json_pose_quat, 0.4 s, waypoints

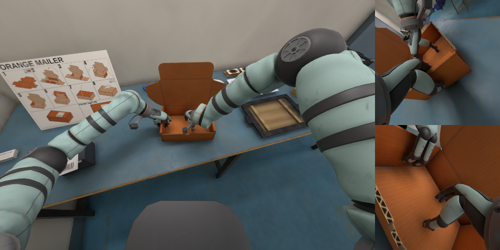R 531 -10 14, 1 0 -100, 92 38 1, 59, tips 12 3 104, 18 75 105, 3 74 105. L 508 119 32, 2 0 -100, -21 98 0, 5, tips 13 -32 103, 17 -48 103, 3 -51 104. Base. Head 0 46. Camera 158 2 553, 56 0 -83, 0 -100 0
{"right": {"position": [0.531, -0.010, 0.014], "rotation": [0.004, 0.556, 0.831, 0.004], "gripper": 0.059, "thumb": [0.012, 0.003, 0.104], "index": [0.018, 0.075, 0.105], "middle": [0.003, 0.074, 0.105]}, "left": {"position": [0.508, 0.119, 0.032], "rotation": [0.012, -0.107, 0.994, 0.001], "gripper": 0.005, "thumb": [0.013, -0.032, 0.103], "index": [0.017, -0.048, 0.103], "middle": [0.003, -0.051, 0.104]}, "base": [0.000, 0.000, 0.000], "head": [0.002, 0.799]}

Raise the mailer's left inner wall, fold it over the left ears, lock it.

{"right": {"position": [0.530, -0.011, 0.000], "rotation": [0.000, 0.550, 0.835, 0.000], "gripper": 0.057, "thumb": [0.013, 0.004, 0.105], "index": [0.018, 0.075, 0.106]}, "left": {"position": [0.512, 0.120, 0.026], "rotation": [0.007, -0.079, 0.995, -0.056], "gripper": 0.000, "thumb": [0.013, -0.044, 0.098], "index": [0.017, -0.043, 0.101], "middle": [0.004, -0.045, 0.102]}, "base": [0.000, 0.000, -0.001], "head": [0.011, 0.788]}
